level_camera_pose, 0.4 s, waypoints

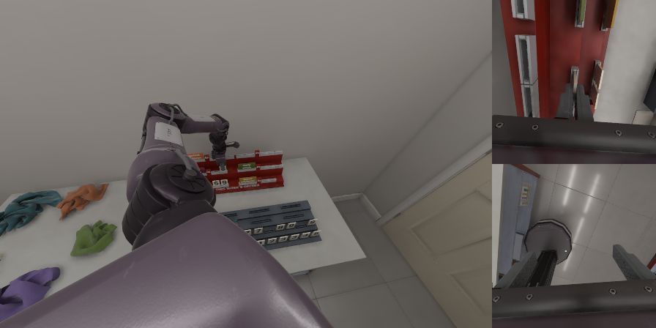R 463 396 -162, 0 100 0, 55 0 -84, 110. L -133 681 624, 0 100 0, 13 0 -99, 3. Base. Head 57 46. Camera 840, 0 73 69, 100 0 0
R616599210500600500555500416110 L467670406500600500513500401003 B500500500 E500500

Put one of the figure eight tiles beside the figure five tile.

L467670406500600500513500401022 B500500499
